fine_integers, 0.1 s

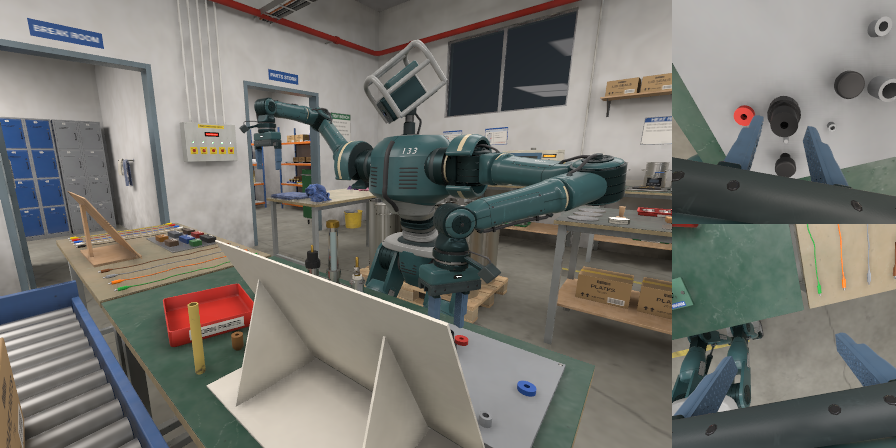R 285 -437 363, 0 0 -100, 0 -100 0, 110. L 407 333 65, 0 -1 -100, 87 -50 1, 46. Base. Camera 984 591 395, -70 -68 -20, -70 72 -2
28533,-43680,36274,-31414,-3,-2,11000,40684,33319,6469,27128,15677,-8,4583,0,0,0

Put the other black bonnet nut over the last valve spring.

28533,-43683,36274,-31415,-5,-4,11000,40724,33347,5370,27130,15673,-5,4583,-5,15,1
